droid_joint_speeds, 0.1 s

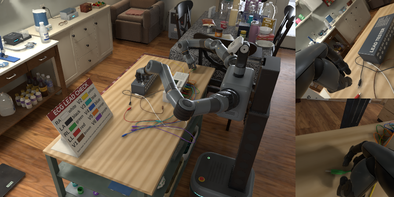R joints 81 74 -117 38 -49 108 30, 462 -554 23, -18 -27 -95, -61 78 -10, 11, tips 17 27 108, 26 66 109, 6 44 75, -13 40 66. L joints 79 79 -58 115 84 -55 30, 618 140 232, 16 -10 -98, -84 51 -19, 5, tips 17 -33 124, 24 -54 125, 6 -56 125, -14 -58 121. Torso joints 510. Base. Camera -14 1496 1129, 33 -75 -57, -91 -40 0

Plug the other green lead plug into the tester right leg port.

[0.00, 0.00, 0.00, 0.00, 0.00, 0.00, 0.00, 0.88, 0.000, 0.000, 0.000, 0.000, 0.000, 0.000, 0.000, 0.000, 0.000, 0.000, 0.000, 0.000, 0.00, 0.00, 0.00, 0.00, 0.00, 0.00, 0.00, 1.00, 0.000, -0.016, 0.000, 0.000, 0.000, 0.000, 0.000, 0.010, 0.000, 0.001, 0.015, 0.000, 0.000, 0.000, 0.000, 0.00]
